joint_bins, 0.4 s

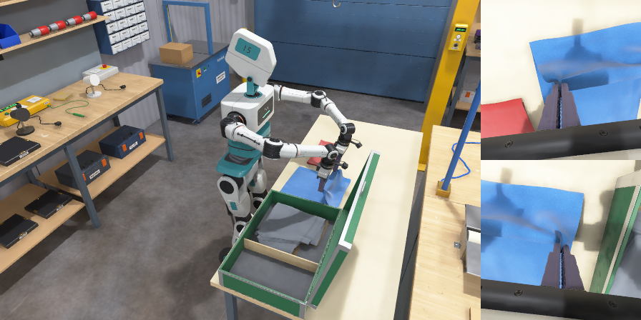R joints 94 25 -108 72 -74 77 46, 527 -144 106, -11 7 -99, -5 -100 -7, 4. L joints 88 11 -100 57 -78 83 41, 548 72 105, -13 -6 -99, -5 -100 7, 4. Torso joints 397. Base. Camera 859 -1616 1319, -40 72 -57, 89 46 -4

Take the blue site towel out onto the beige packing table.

123 134 124 145 123 119 138 6 122 136 125 147 124 120 139 6 128 128 128 128
